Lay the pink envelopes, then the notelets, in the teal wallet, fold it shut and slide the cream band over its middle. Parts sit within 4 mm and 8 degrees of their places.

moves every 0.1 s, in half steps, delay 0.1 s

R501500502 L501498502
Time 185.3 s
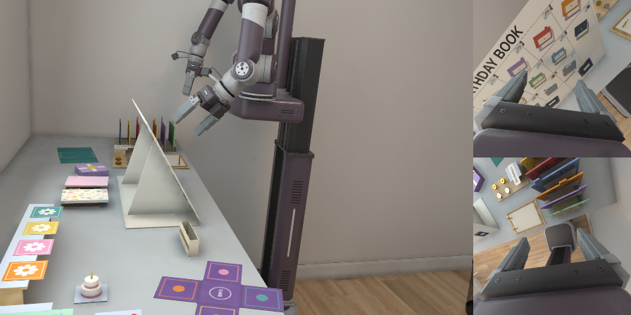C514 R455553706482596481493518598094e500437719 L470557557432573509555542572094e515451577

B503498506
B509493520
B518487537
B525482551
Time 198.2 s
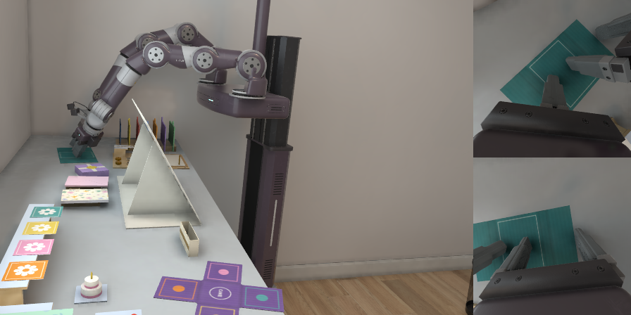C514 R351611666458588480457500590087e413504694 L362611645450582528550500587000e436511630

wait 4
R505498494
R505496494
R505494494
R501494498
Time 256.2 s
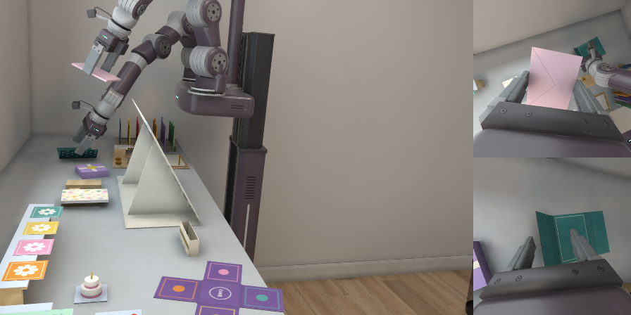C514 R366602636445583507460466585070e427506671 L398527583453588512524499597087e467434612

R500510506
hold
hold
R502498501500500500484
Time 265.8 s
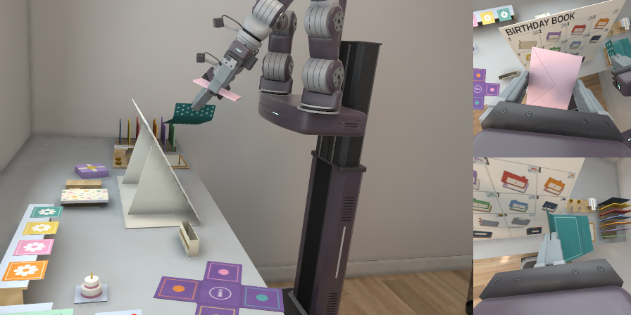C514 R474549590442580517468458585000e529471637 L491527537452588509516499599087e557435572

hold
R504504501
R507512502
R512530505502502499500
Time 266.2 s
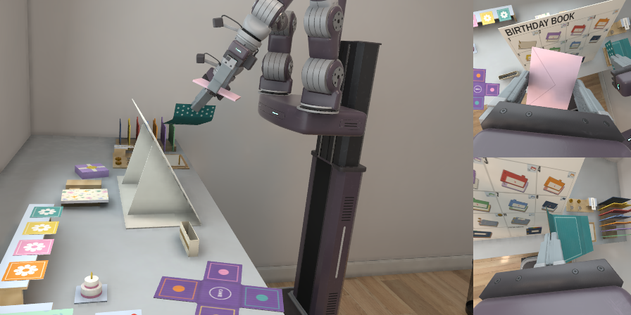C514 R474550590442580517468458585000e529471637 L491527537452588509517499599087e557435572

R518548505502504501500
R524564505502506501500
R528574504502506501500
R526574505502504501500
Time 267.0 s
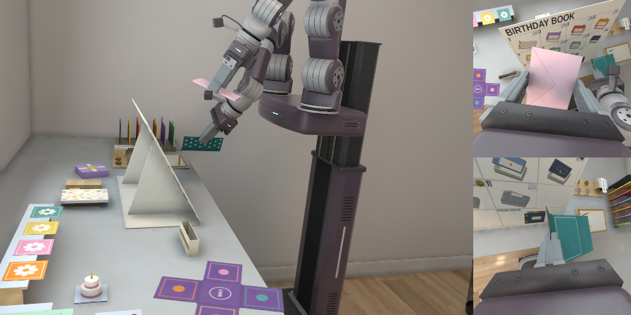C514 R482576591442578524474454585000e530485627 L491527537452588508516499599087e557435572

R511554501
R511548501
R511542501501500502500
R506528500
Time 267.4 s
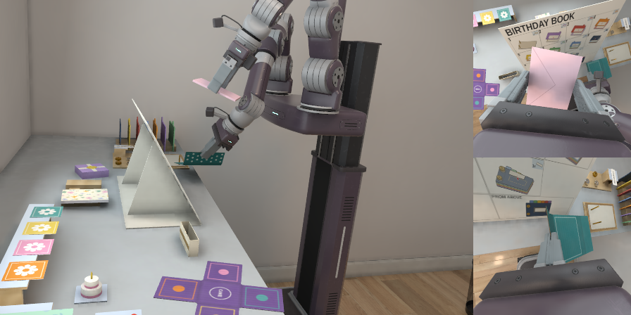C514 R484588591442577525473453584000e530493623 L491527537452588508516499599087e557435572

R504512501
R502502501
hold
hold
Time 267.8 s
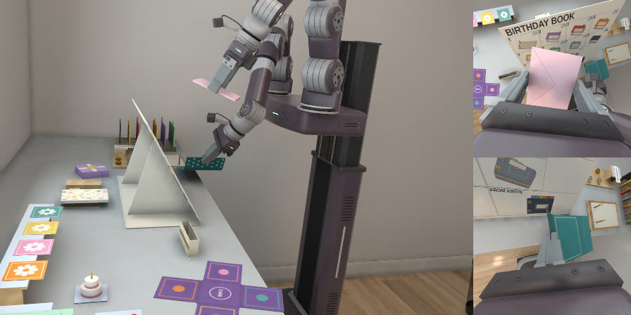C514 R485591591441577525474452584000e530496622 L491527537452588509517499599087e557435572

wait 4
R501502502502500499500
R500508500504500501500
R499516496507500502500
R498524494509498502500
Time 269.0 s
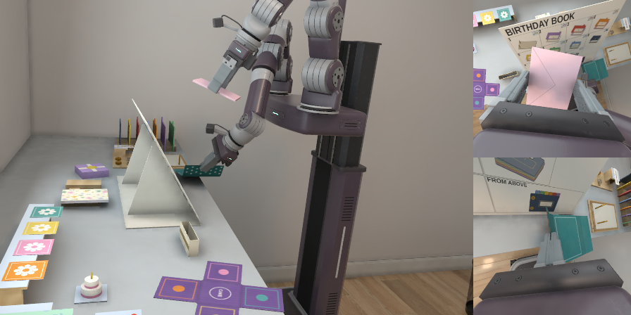C514 R484597589439573532475444579000e530505616 L491527537452588508516499599087e557435572

R499516498507498502500
R500516500505500503500
R498514501502500501500
R498512501502500501500
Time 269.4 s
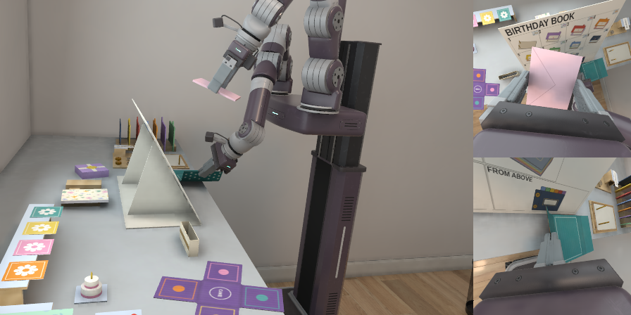C514 R483602588438570535475440576000e530512614 L491527537452588508516499599087e557435572

R500506500
R502504501
hold
hold
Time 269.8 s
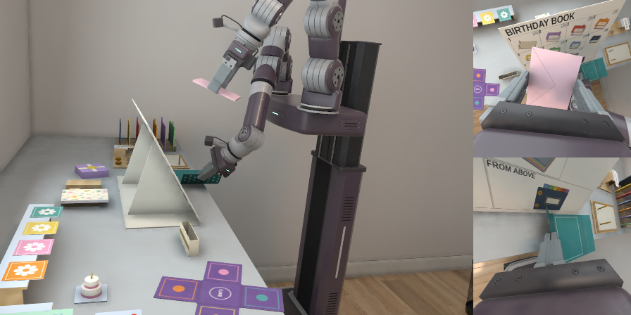C514 R483603587438569536476439575000e530515613 L491527537452588509516499599087e557435572

hold
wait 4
R501498502500500500540
hold
hold
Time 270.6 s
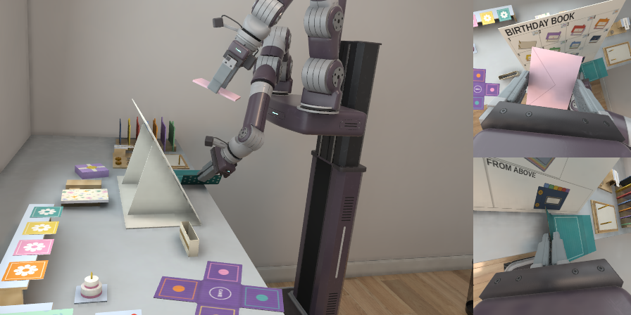C514 R483604587438569536476439575023e530515613 L491527537452588509517499599087e557435572

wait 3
R502496501
R504492501
R510484497
R519474493
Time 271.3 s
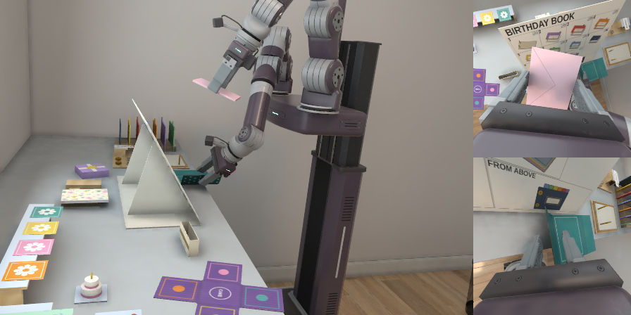C514 R483603587438569536476439575040e530514613 L491527537452588509517499599087e557435572

R521468492498500499540
R515470496493500498540
R502478506486500496540
R486486517477500492516
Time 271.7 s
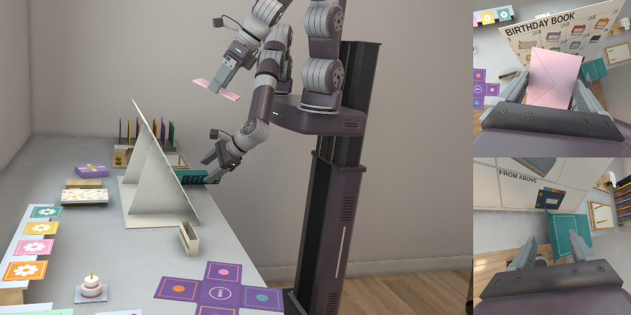C514 R487597585438571534475441577078e532509614 L491527537452588509517499599087e557435572

R476492526472500489500
R475494528470500490500
R475494528470500490500
R475494528469502488500
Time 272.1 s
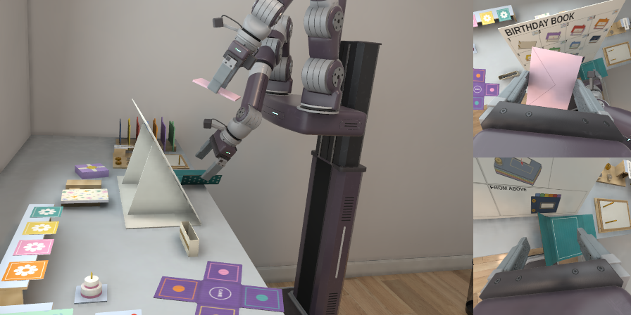C514 R482596590443580519471459586094e528499623 L491527537452588509517499599087e557435572

R475494528470502490500e477462544 Le500500500
R474494526470500490500e479466542
R481496522477500492500e482474532 Le498498499
R490496515486500496500e489486520
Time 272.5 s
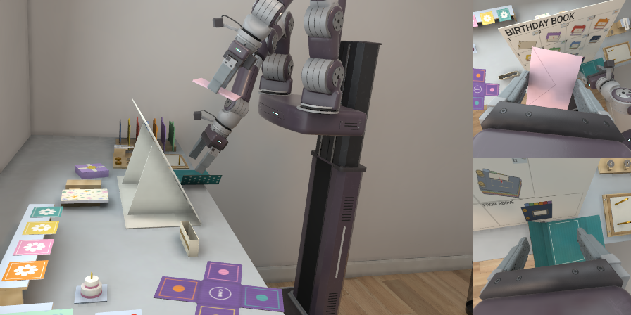C514 R477595595451587500469482594094e524491634 L491527537452588509517499599087e557434571

R496498507493500498500e495494510
Re497498503
R501498502
hold
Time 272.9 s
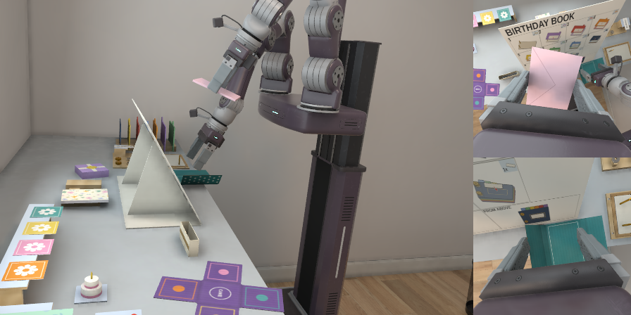C514 R475595597453588494469490595094e522489636 L491527537452588508516499599087e557434571

hold
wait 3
R500504506498500501500
R499512511496500499500e494504502 Le500502500
R500524515493500498500e490510503
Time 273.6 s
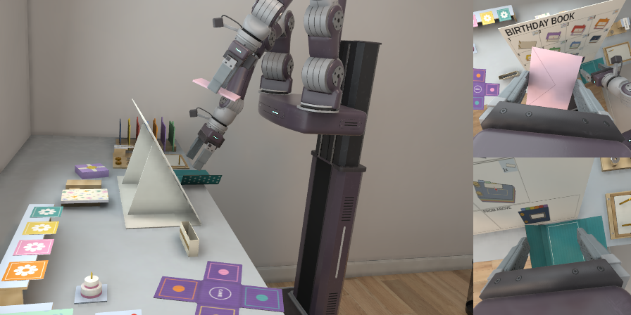C514 R475596597452588494469490595094e522489637 L491527537452588509517499599087e557434571

R500534515491500496500e491518507
R501536510491500496500e492526509 Le503502503
R502534501491500496500e494526502
R505534494493500498500e494528495 Le501500502
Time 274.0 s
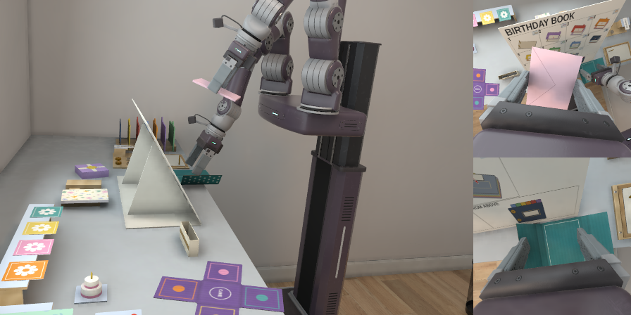C514 R475602599454588489469496595094e520493638 L491527537452588509516499599087e557435572

R505530490e497524488
R506524492e497520488 Le500500500
R505518494e497514490
R501510498e496506493
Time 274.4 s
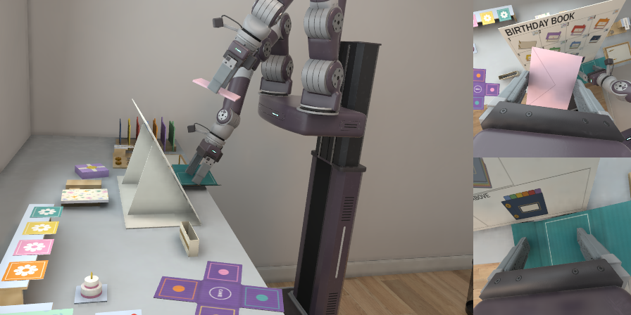C514 R475609597455588486469499595094e519499635 L491527537452588508516499599087e557435572

Re497500497
R504490505
R504476505
R504460507e499458502 Le500498500
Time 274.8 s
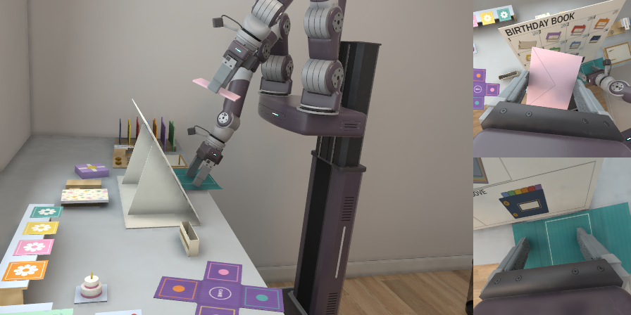C514 R476610597455588486469500595094e519499634 L491527537452588509517499599087e557435572

R503450510e499450504
R502460508e499460504 Le496494495
R501476504e499478502
Re498488501
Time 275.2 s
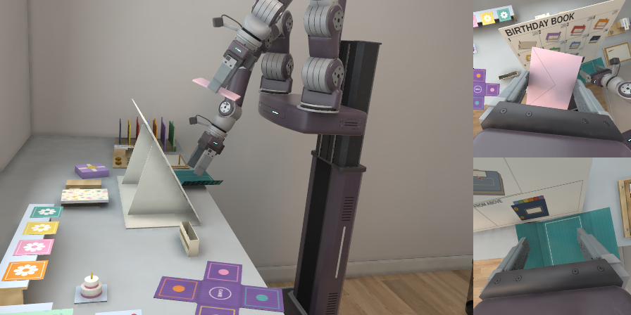C514 R476601598455588485469500595094e519490635 L491527537452588509517499599087e557434571

R501494502
hold
hold
hold
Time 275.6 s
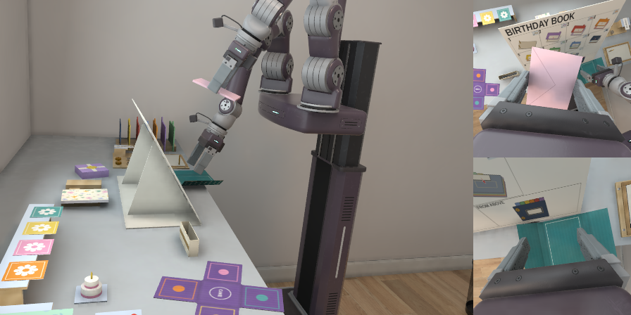C514 R476600598455588486469500595094e519489635 L491527537452588508516499599087e557434571

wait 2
R500496508 L500502508
R496490516498502501500 L500508515500498500500
R488478537498506501500e493476519 L497520534499494498500e499506511
R477466559500508500500 L492534552499490496500e496506516
R472456575500510500500 L488544568499488496500e489504513
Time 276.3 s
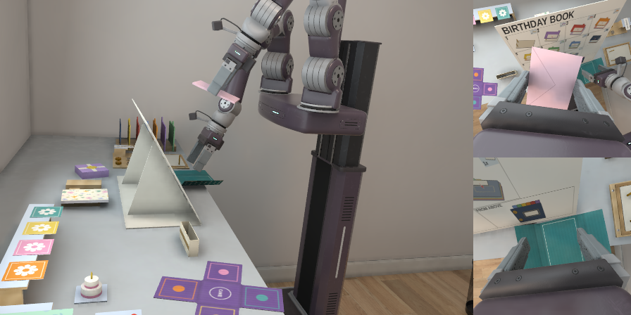C514 R475598602455588486471500596094e519486638 L490530540453588508514499599087e556434572

R469450586500512500500 L487552577501488496500e480506510
R466450591502514499500e489448547 L488556581501486496500e472510510
R466450591502514499500 L488556581501486496500
R468452590502514499500 L487556579501486496500
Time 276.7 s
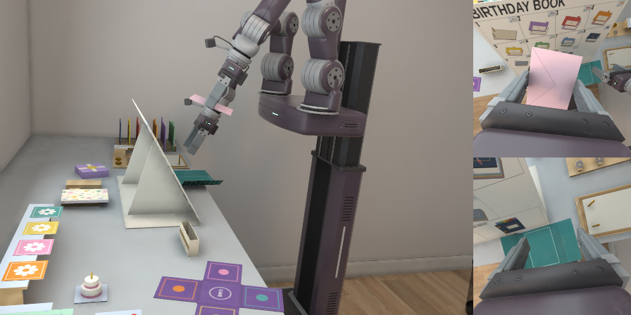C514 R468588619454588489478501598094e517476649 L487541555456590503505499600087e552436575

R469456594502516499500 L490556580501486496500
R472460598502516501500 L492558579501486496500
R475462601502516501500 L492560579501486496500
R475462601502516499500 L491564576502488493500
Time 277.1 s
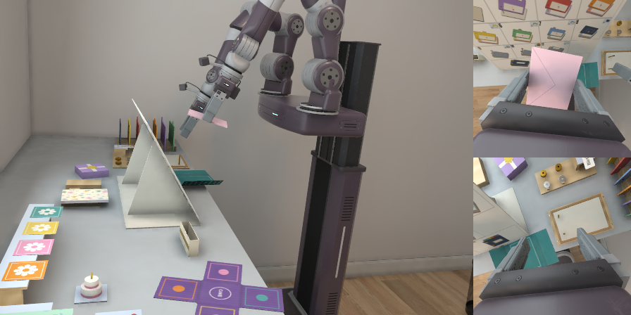C514 R461579638454588494489501599094e517468660 L485554572460592497493500600087e543442580

R473462601502516499500e486460537 L489568570504488493500e445548534
R472462599502514501500e488464537 L485572565504486491500e436548537
R473466595502514501500 L484580567504484491500e433558542
R476468590502514499500 L488580566504484491500e438562545
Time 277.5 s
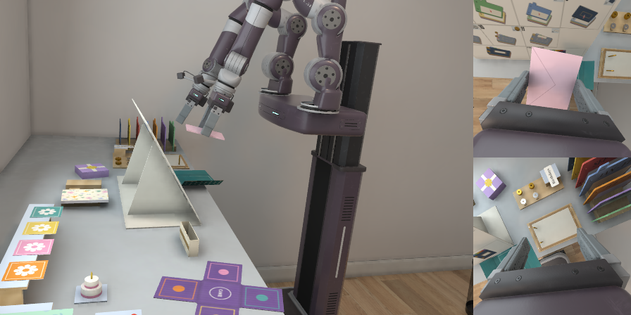C514 R455570659453588499499501600094e517460669 L482569586466594494483500599087e532452587

R482472576500512500500 L489574562505486490500e442560544
R489482549501508502500 L487572558505488490500
R495490526502504501500 L489572549504488491500
L490568536504490493500
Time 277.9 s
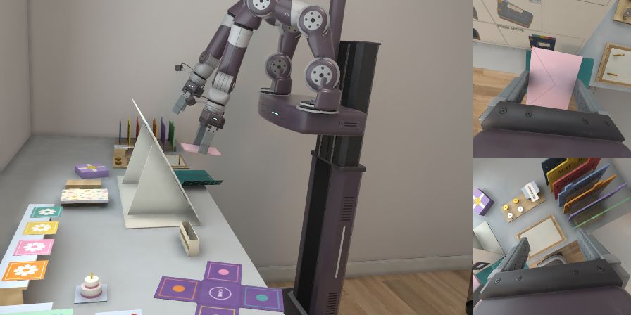C514 R451565675453588502507501600094e516456675 L480586600475597493472500596087e519466597

L490566524505492494500
L492556515505494494500
L494544508
L495528504502498499500
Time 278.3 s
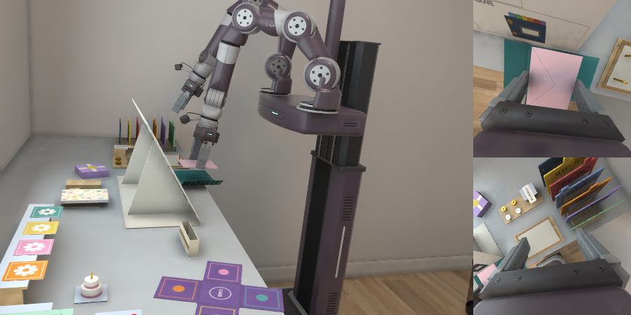C514 R450565676453588503508500600094e516456675 L478600606481598493466500594087e509478603

L499514502502498499500
R502496499
hold
L499498498
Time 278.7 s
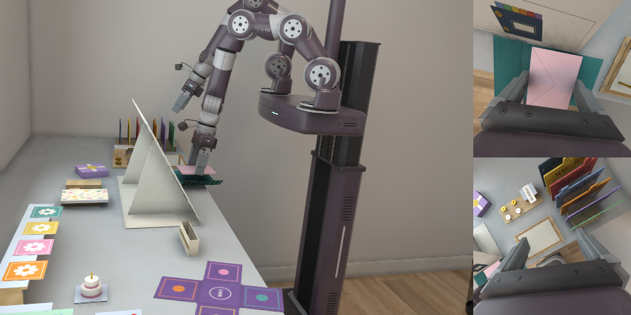C514 R450565676453588503508500600094e516456675 L477605606482598494465500594087e507482603

hold
hold
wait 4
R503498497 L503498497
R503498495 L503498495
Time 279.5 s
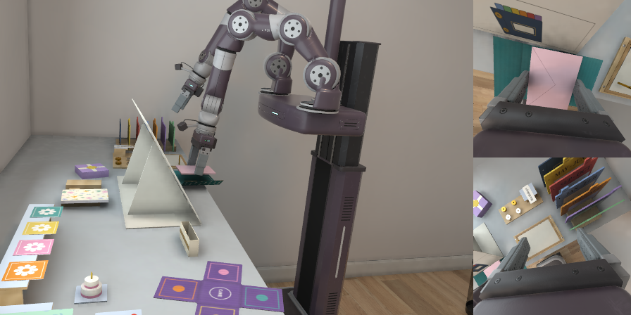C514 R450565676453588503508500600094e516456675 L477605606482598494465500594087e507482603

hold
hold
hold
L504504499
L505510496
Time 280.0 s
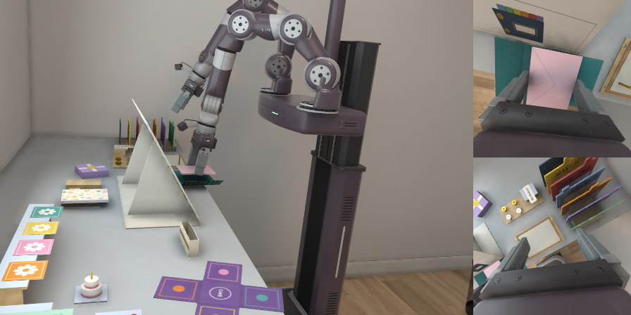C514 R450565675453588503508500600094e516456675 L477605606482598494465500594087e507482603

L505520494498502499500
L505526494497502497500
L505526496
L504518499
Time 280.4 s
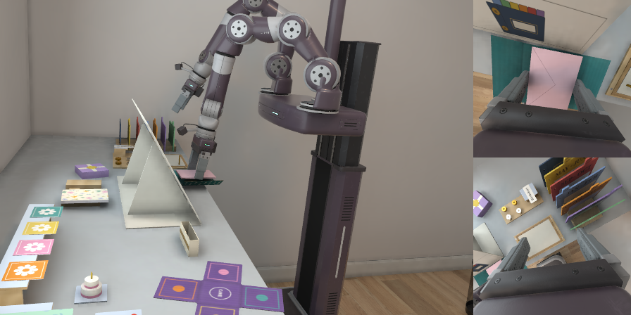C514 R451565675453588504508500600094e515456675 L477609605484598492466502594087e506486603

L502510499
L502504499
hold
L502500499
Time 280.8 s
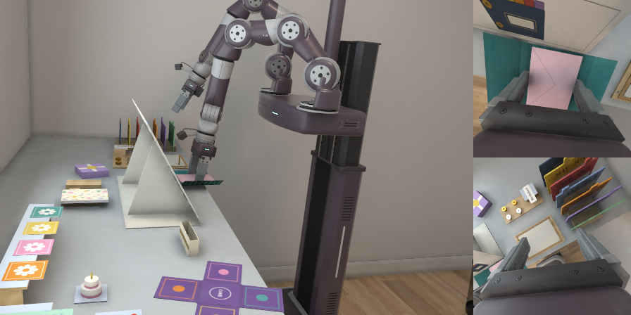C514 R451565676453588503508500600094e516456675 L477612605484598492466502594087e506489603

hold
hold
hold
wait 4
L502500501
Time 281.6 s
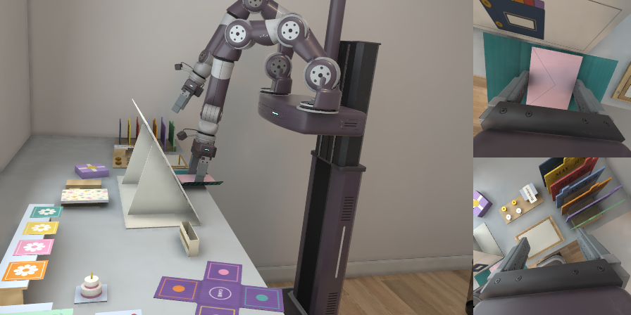C514 R450565676453588503508500600094e515456675 L477612605484598493466502594087e506489603

L501500502
hold
hold
L502500499498500501510
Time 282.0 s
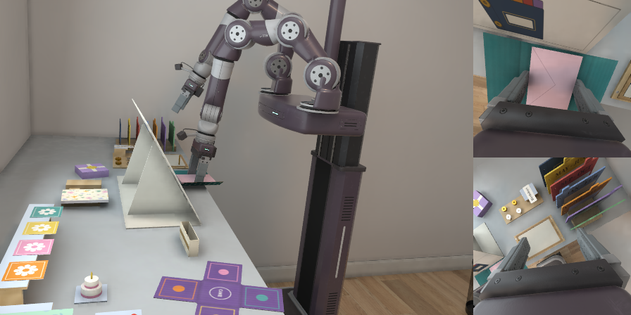C514 R451565675453588503508500600094e515456675 L477612605484598493466501594087e505489603

hold
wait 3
L502500499
hold
L502496499
